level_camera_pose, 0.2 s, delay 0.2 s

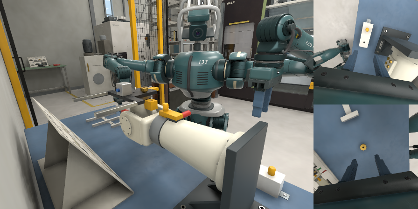R -164 306 792, 0 100 0, 82 0 58, 48. L 286 174 438, -1 100 0, -75 0 -66, 44. Base. Camera 417, -1 32 95, 100 4 0
R459577448500600500582500558048 L572543360499600500425500434044 B500500500

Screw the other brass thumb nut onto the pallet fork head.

R454589449499600500562501579048 L571543360
